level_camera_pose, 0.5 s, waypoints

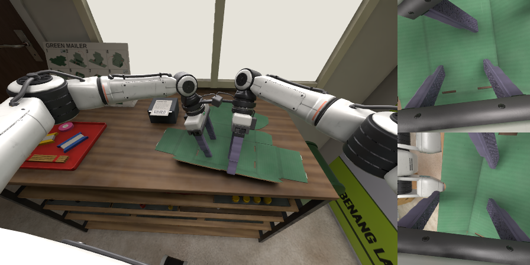R 110 419 280, -13 86 -49, 21 51 84, 98. L 47 443 375, 34 94 -8, -25 0 -97, 80. Base. Camera 461, 0 71 71, 100 0 0
R527605320487586451521551584098 L512611344534594492475500403080 B500500500

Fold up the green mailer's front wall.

R528607321487584447521554581091 L511614344533594492475500403080
